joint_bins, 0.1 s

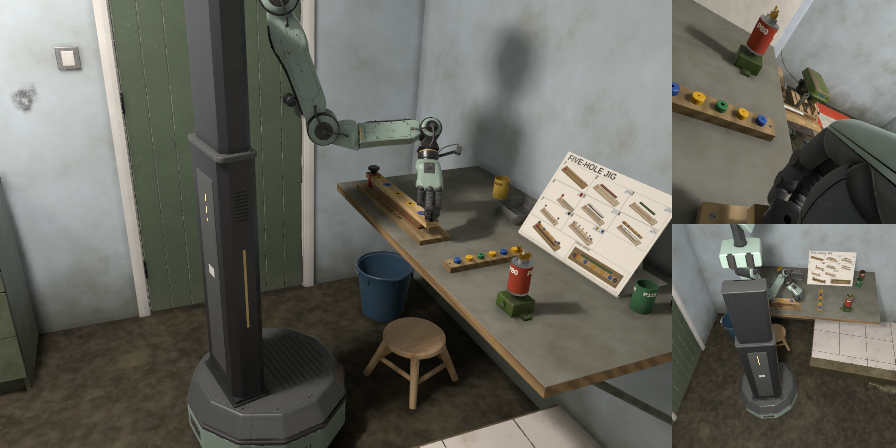R joints 26 13 81 -38 -100 97, 437 -321 92, -1 -3 -100, -61 -79 3, 27, tips 19 29 148, 30 74 150, 7 77 150, -14 52 67. Torso joints 828. Base. Camera -721 -1588 854, 48 76 -43, 85 -53 2

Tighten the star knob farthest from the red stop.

129 128 129 129 125 132 27 128 128 128 128 128 128 128 128 128 128 128 128 128 128 128 128
